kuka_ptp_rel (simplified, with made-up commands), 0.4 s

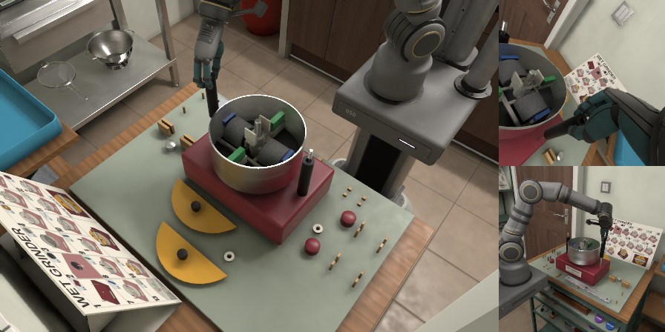R joints 34 17 -13 93 45 57 -81, 455 -251 273, 3 0 -100, 97 25 3, 17, tips 13 24 105, 20 53 105, 5 54 106. Torso joints 570. Base. Camera 883 211 828, -45 -38 -81, -64 76 0

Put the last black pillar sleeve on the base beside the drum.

PTP_REL {A1 1.29, A2 3.31, A3 1.44, A4 4.04, A5 4.36, A6 -5.09, A7 -6.73}
GRIP(2.6)
